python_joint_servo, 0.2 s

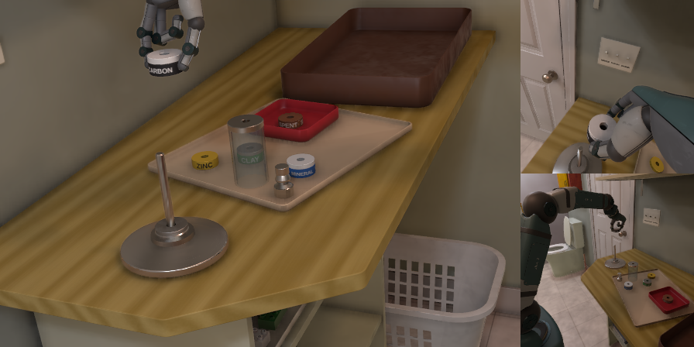R joints -13 21 77 36 42, 704 183 274, 15 45 -88, 94 -33 -1, 25, tips 15 18 124, 16 73 125, 7 44 63. Torso joints 530. Base. Camera 374 1159 565, 20 -89 -42, -98 -17 -10
arm.servo_j([-0.226, 0.370, 1.350, 0.635, 0.736])
arm.gripper.move(0.025)
arm.move_thumb(0.015, 0.018, 0.124)
arm.move_index(0.016, 0.073, 0.125)
arm.move_middle(0.007, 0.044, 0.063)
torso.move(0.530)
base.move(0.000, 0.000, 0.000)

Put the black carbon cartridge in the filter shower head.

arm.servo_j([-0.255, 0.429, 1.360, 0.557, 0.731])
arm.gripper.move(0.010)
arm.move_thumb(0.016, 0.034, 0.121)
arm.move_index(0.017, 0.057, 0.122)
arm.move_middle(0.007, 0.044, 0.064)
